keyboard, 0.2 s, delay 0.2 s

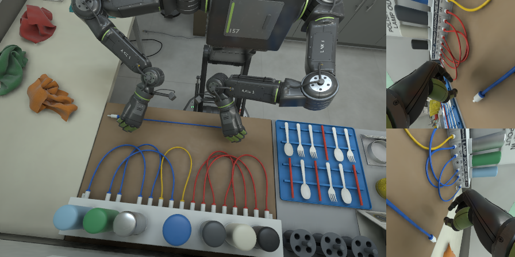R -232 741 338, -64 77 1, -2 0 -100, 9, tips 15 30 124, 15 65 126, 7 43 74, -10 41 66, -22 39 59. L 200 746 300, 64 76 -9, 14 0 99, 10, tips 15 -29 124, 15 -65 125, 7 -44 74, -10 -40 66, -22 -39 59. Base. Camera 810, 3 92 40, 100 -3 0

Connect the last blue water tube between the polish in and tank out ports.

R> a22 f8 w17 L> a3 f8 w15
